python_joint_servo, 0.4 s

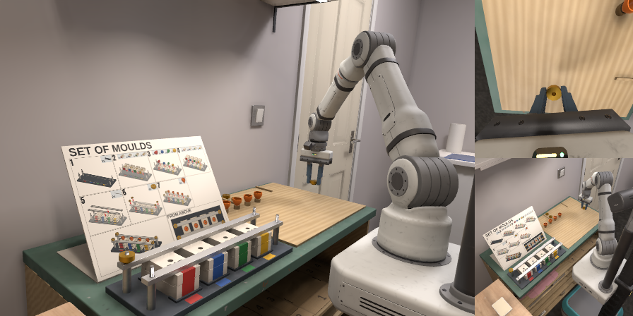R joints 38 35 98 0 46 -138, 499 -341 970, 0 0 -100, 98 18 0, 28. Torso joints 545. Base. Camera -123 848 1286, 64 -75 -18, -75 -66 6
arm.servo_j([0.659, 0.611, 1.718, -0.004, 0.808, -2.412])
arm.gripper.move(0.028)
torso.move(0.545)
base.move(0.000, 0.000, 0.000)

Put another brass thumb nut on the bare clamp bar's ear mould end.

arm.servo_j([0.487, 0.420, 1.986, 0.003, 0.737, -2.552])
arm.gripper.move(0.021)
